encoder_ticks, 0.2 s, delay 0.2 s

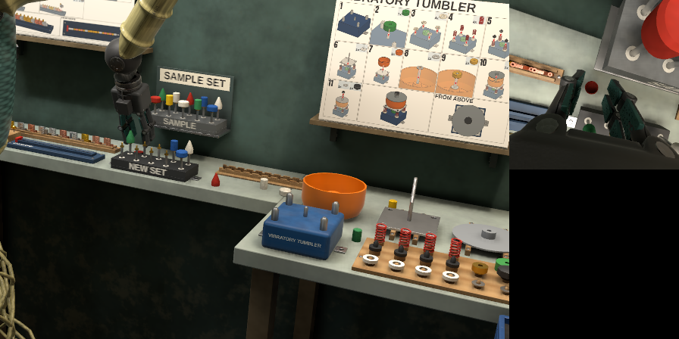R joints 119 0 46 125 58 36 -83, 526 165 60, 28 26 -93, 68 -73 0, 42. Torso joints 717. Camera -30 -1448 520, 47 83 -30, 88 -47 8
3402,2046,2574,3468,2710,2462,1108,42,717

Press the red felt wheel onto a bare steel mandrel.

3380,2044,2570,3453,2693,2468,1109,42,717
